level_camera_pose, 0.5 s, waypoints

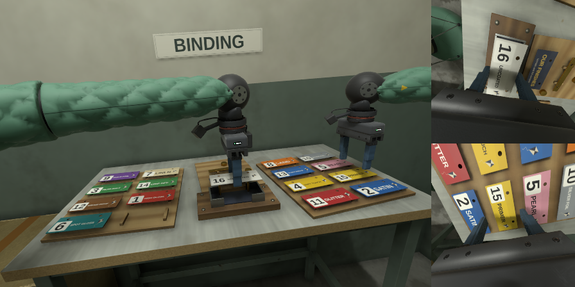R 399 264 568, 0 100 0, -23 0 97, 70. L 32 244 479, 0 100 0, -11 0 99, 55. Camera 331, -2 30 95, 100 7 0
R600566392500600500477500597070 L508561370500600500489500599055

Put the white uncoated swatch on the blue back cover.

R600568392 L508563370500600500488500599052
